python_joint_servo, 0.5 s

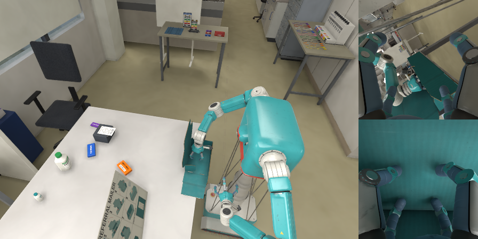R joints 53 13 -65 87 53 -93 31, 382 -12 895, 0 1 -100, 70 71 1, 66, tips 0 -40 123, 41 0 123, 0 39 123, -39 0 123. L joints -21 65 -25 122 124 -51 -82, 178 221 949, -2 -94 -34, -33 33 -89, 114, tips 0 64 123, 64 0 123, 0 -63 123, -63 0 124. Torso joints 567. Base. Camera 379 832 2097, 12 -69 -71, -98 -19 2
right.servo_j([0.927, 0.233, -1.141, 1.522, 0.928, -1.621, 0.539])
right.gripper.move(0.066)
right.move_thumb(0.000, -0.040, 0.123)
right.move_index(0.041, 0.000, 0.123)
right.move_middle(0.000, 0.039, 0.123)
right.move_ring(-0.039, 0.000, 0.123)
left.servo_j([-0.360, 1.135, -0.433, 2.127, 2.172, -0.896, -1.438])
left.gripper.move(0.114)
left.move_thumb(0.000, 0.064, 0.123)
left.move_index(0.064, 0.000, 0.123)
left.move_middle(0.000, -0.063, 0.123)
left.move_ring(-0.063, 0.000, 0.124)
torso.move(0.567)
base.move(0.000, 0.000, 0.000)

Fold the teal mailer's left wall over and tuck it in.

right.servo_j([0.921, 0.229, -1.153, 1.502, 0.916, -1.608, 0.534])
right.move_index(0.037, 0.000, 0.124)
right.move_middle(0.000, 0.041, 0.124)
right.move_ring(-0.042, 0.000, 0.124)
left.servo_j([-0.121, 1.023, -0.560, 2.077, 2.059, -0.872, -1.246])
